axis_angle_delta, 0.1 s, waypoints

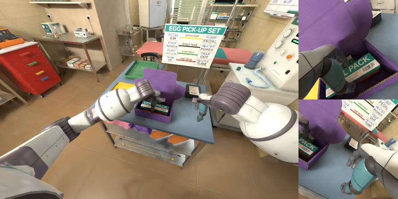R 619 -142 178, 0 0 -100, 100 0 0, 60, tips 22 18 153, 30 98 155, 6 98 155. L 690 127 81, -1 0 -100, -100 6 1, 53, tips 21 -23 153, 30 -96 155, 6 -96 155. Base. Head 16 44. Camera 191 23 635, 69 20 -70, 28 -96 0

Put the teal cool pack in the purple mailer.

right position: 0.0 0.0 0.0; rotation: 0.95 -0.24 -0.18 0.3; gripper: 6.1; thumb: 0.0 0.0 0.0; index: 0.0 0.0 0.0; middle: 0.0 0.0 0.0
left position: 0.0 0.0 -0.3; rotation: -0.32 -0.94 0.07 0.1; gripper: 3.8; thumb: 0.1 -1.8 -0.3; index: 0.0 1.2 -0.2; middle: 0.0 0.6 -0.1
base: 0.0 0.0 0.0
head: -0.2 -0.1
